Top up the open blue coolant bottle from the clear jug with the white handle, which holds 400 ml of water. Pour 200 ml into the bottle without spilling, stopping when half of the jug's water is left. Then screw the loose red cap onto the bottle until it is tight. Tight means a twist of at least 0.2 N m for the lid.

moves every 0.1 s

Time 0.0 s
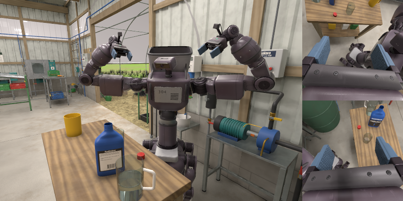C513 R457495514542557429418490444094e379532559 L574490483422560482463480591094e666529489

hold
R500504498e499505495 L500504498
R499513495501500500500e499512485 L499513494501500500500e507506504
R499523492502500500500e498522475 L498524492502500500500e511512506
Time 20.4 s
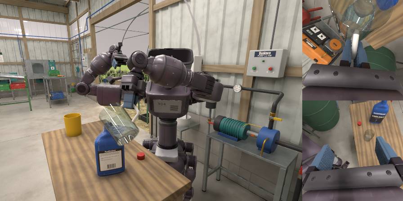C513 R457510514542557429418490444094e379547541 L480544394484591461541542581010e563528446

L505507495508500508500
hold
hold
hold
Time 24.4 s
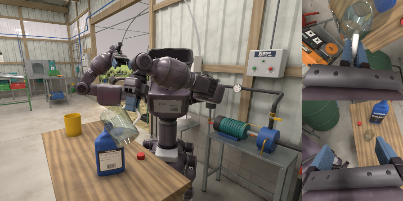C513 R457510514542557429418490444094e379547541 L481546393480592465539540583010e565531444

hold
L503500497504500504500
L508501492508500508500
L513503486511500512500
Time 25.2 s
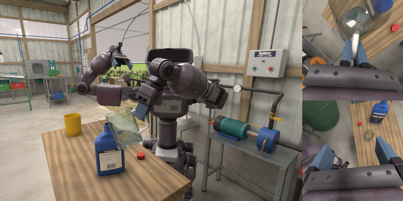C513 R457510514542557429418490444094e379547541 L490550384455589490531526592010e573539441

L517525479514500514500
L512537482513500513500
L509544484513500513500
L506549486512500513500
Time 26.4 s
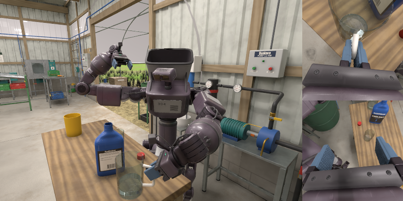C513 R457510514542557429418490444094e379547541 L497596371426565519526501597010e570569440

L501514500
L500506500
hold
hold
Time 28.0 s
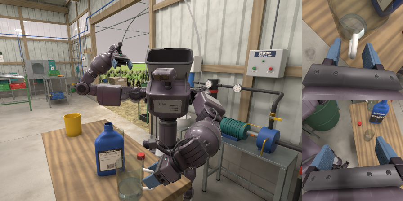C513 R457510514542557429418490444094e379547541 L497599371426565519526501597053e570570440

hold
hold
hold
hold
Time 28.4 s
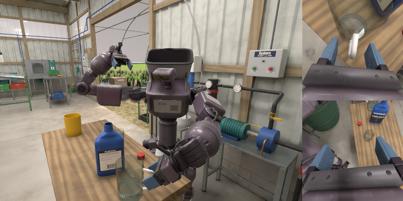C513 R457510514542557429418490444094e379547541 L497599371426565519526501597062e570570440

L510490497
L520481496
L526476503
L524479514
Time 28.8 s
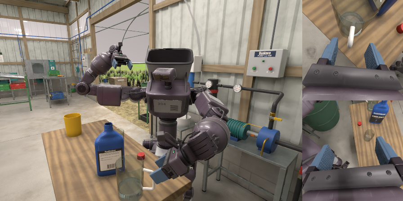C513 R457510514542557429418490444094e379547541 L505592372426565519526501597062e578570439

L523481521
L521480529e550515502
L520480536e548515505
L518481537
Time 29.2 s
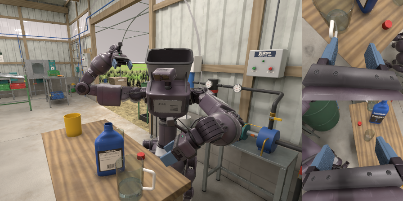C513 R457510514542557429418490444094e379547541 L513584383426565518525501597062e598576439

L517484532
L514487527
L511490521
L505494512
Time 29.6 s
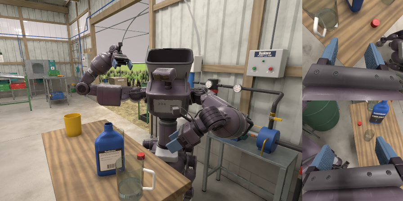C513 R457510514542557429418490444094e379547541 L518579393426565518525501597062e611577442

hold
L499500500
hold
hold
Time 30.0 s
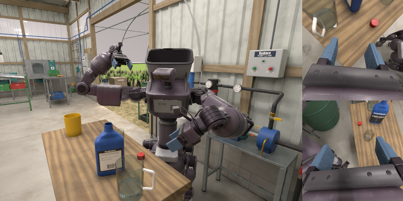C513 R457510514542557429418490444094e379547541 L518579394426564519525501597062e611577442

L500500500
R500499501 L500498500
R500494503499500500500e501496501 L500491501499500500500e499491502
R501486505498500500500e501489505 L500480502e497480507
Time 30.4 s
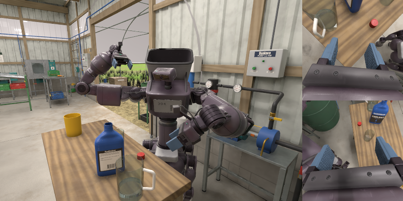C513 R457508514542556429418490444094e379546541 L518577393426565519525501597062e611576442

R501478507498500500500e502482512 L500471503498500500500e494468512
R501474507499500500500e502478517 L501468504e492463515
R500471503499500500500e503474519 L501468501499500500500e490462515
R500474500e502476517 L500474499e489465515
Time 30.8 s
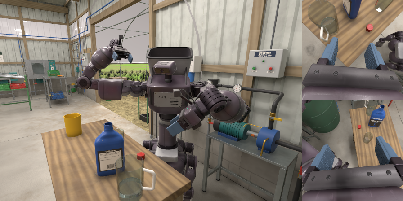C513 R458497517542555428418488444094e380537547 L518562395426565517526504597062e608562447

R500477500e502478516 L499478499e488467515
R500479500e502480516 L500479500e488468515
R500478499500500500500e502479517 L500478500e487468515
R500479499e502479516 L500481499e486469515
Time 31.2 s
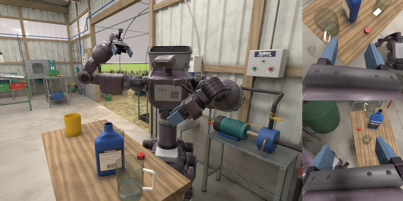C513 R458488517542555428418488444094e380528554 L518554395426565517526503597062e603548453

R500479498e502479516 L499481499e484469515
R499480498e502479516 L499482499e483468515
R499480498501500500500e502479516 L500483499501500500500e481468515
R500481497e502478515 L500484499e479467514
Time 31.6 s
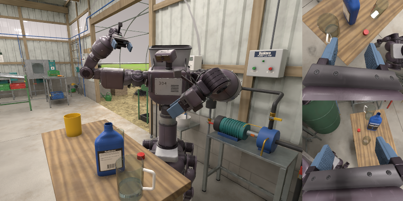C513 R458479516542556428418489443094e381519561 L518546394426565518526503597062e596535459

R499481496501500500500e502477515 L500484498501500500500e476466514
R499483496501500500500e502479514 L499487498e473466514
R499488496e501484511 L499493498501499499500e471469514
R499495495501500500500 L499500498501499499500
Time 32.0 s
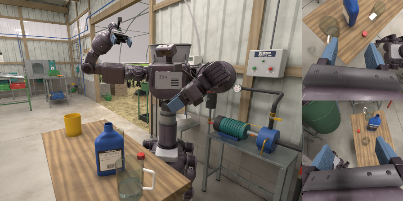C513 R457473515542557429418489443094e382511566 L518542394426565518525501597062e586522465

hold
L500504498
hold
hold
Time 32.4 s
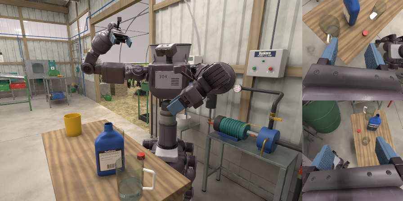C513 R457474513542557429418490443094e382511567 L518543394426565519525501597062e583521466

hold
R505511488500497504472
R510523475500493509500
R513532466500489513500
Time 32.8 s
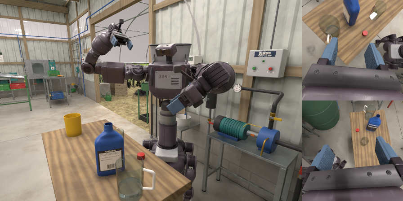C513 R460479507542560432423484438093e382510566 L518543394426565519525501597062e584521466

R514535463500487515500
R515537461500487515500e503493481
R516538460499487515500e505503465
R516538459499486515500e508513452
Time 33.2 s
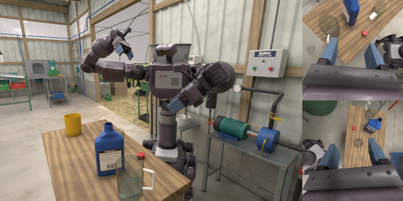C513 R466494492540569439440469426066e383508559 L518543394426565519525501597062e584521466

R515538459500486516500e510516450
R515537460500487516500
R516537460500487516500
R516539460500486516500
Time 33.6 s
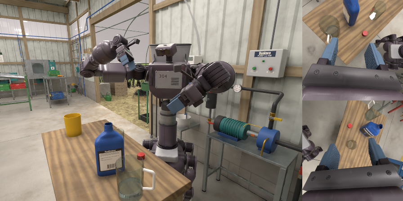C513 R472509475535577446463459417066e388515540 L518543394426565518525501597062e583521466

R515540461500485515500
R513542464500483515500
R513543466501482515500
R512545468502481515500
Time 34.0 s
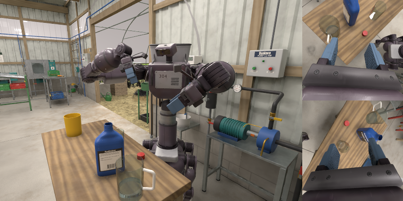C513 R477527461530584455493455411066e396523525 L518542394426565518525501597062e583521466

R512547469503480515500
R511547471503479515500
R511547471503478514500 L500499500
R510547471503478514500
